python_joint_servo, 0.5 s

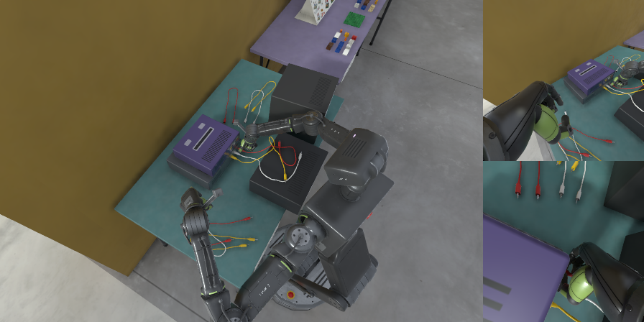R joints 73 13 -100 54 72 -62 133, 611 -76 34, 12 55 -82, 20 -83 -53, 0, tips 16 36 106, 18 57 108, 7 45 63, -10 43 56, -22 42 51. L joints 89 95 -60 120 106 -71 37, 378 335 419, 1 -42 -91, -100 0 -1, 11, tips 18 -28 106, 17 -66 108, 7 -43 74, -10 -40 66, -21 -40 59. Torso joints 452. Base. Camera -13 529 1391, 36 -36 -86, -70 -71 0
right.servo_j([1.267, 0.230, -1.742, 0.940, 1.249, -1.090, 2.325])
right.gripper.move(0.000)
right.move_thumb(0.016, 0.036, 0.106)
right.move_index(0.018, 0.057, 0.108)
right.move_middle(0.007, 0.045, 0.063)
right.move_ring(-0.010, 0.043, 0.056)
right.move_little(-0.022, 0.042, 0.051)
left.servo_j([1.553, 1.656, -1.043, 2.087, 1.854, -1.240, 0.638])
left.gripper.move(0.011)
left.move_thumb(0.018, -0.028, 0.106)
left.move_index(0.017, -0.066, 0.108)
left.move_middle(0.007, -0.043, 0.074)
left.move_ring(-0.010, -0.040, 0.066)
left.move_little(-0.021, -0.040, 0.059)
torso.move(0.452)
base.move(0.000, 0.000, 0.000)

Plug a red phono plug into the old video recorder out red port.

right.servo_j([1.264, 0.187, -1.725, 0.855, 1.279, -1.119, 2.310])
right.move_thumb(0.020, 0.054, 0.096)
right.move_index(0.022, 0.040, 0.096)
right.move_middle(0.007, 0.045, 0.062)
right.move_ring(-0.010, 0.042, 0.056)
left.servo_j([1.552, 1.654, -1.044, 2.084, 1.854, -1.240, 0.636])
left.move_index(0.017, -0.066, 0.107)
left.move_little(-0.022, -0.040, 0.059)
